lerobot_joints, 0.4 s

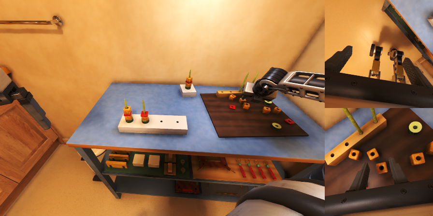R joints 88 100 -103 98 -127 54 65, 375 -647 887, 38 -48 -79, -78 -62 0, 43. L joints 109 45 -88 108 -72 101 -115, 397 169 1054, 0 0 -100, 0 -100 0, 110. Torso joints 376. Camera 116 -38 1258, 68 -34 -65, -44 -90 0
{"right_j1.pos": 87.7, "right_j2.pos": 99.9, "right_j3.pos": -102.6, "right_j4.pos": 97.9, "right_j5.pos": -126.7, "right_j6.pos": 54.3, "right_j7.pos": 65.2, "right_grip.pos": 39, "left_j1.pos": 108.8, "left_j2.pos": 44.9, "left_j3.pos": -87.5, "left_j4.pos": 108.3, "left_j5.pos": -72.1, "left_j6.pos": 100.5, "left_j7.pos": -114.6, "left_grip.pos": 100, "t1.pos": 376.3}

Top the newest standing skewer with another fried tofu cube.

{"right_j1.pos": 86.8, "right_j2.pos": 99.4, "right_j3.pos": -103.5, "right_j4.pos": 97.2, "right_j5.pos": -127.5, "right_j6.pos": 52.7, "right_j7.pos": 66.3, "right_grip.pos": 39, "left_j1.pos": 108.9, "left_j2.pos": 44.9, "left_j3.pos": -87.5, "left_j4.pos": 108.3, "left_j5.pos": -72.1, "left_j6.pos": 100.5, "left_j7.pos": -114.6, "left_grip.pos": 100, "t1.pos": 376.3}
